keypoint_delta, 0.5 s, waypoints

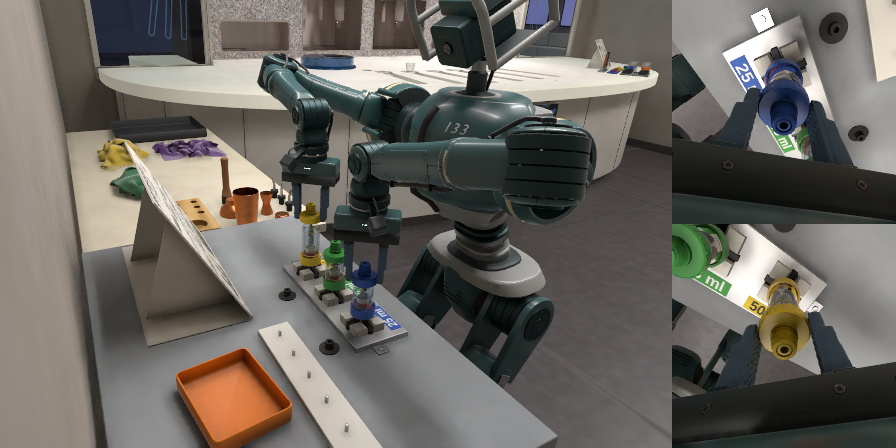R -42 394 940, 0 100 0, -97 0 25, 45. L 63 428 748, 0 100 0, -99 0 14, 45. Base. Camera 548, 1 41 91, 100 -3 0

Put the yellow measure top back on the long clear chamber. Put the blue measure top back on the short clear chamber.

R500512500464501509535501491 L499512499536500495465500505 B500500500
